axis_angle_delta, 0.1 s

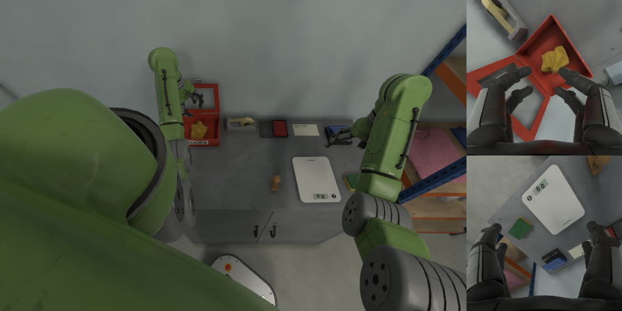R 635 -40 244, 0 0 -100, 0 100 0, 126, tips 18 -74 147, 18 74 147, -18 74 147, -18 -74 147. L 488 569 203, 28 -2 -96, -96 8 -28, 40, tips 18 29 147, 18 -27 147, -18 -27 147, -18 26 147. Base. Head 38 57. Camera 90 46 811, 43 33 -84, 61 -79 0

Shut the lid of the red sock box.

right position: 0.0 0.0 0.0
left position: 1.1 0.8 2.5; rotation: 0.02 -0.49 0.87 16.1; gripper: 3.4; thumb: 0.0 -0.2 0.0; index: 0.0 0.2 0.0; middle: 0.0 0.2 0.0; ring: 0.0 -0.1 0.0
base: 0.0 0.0 0.0
head: -0.1 -0.1
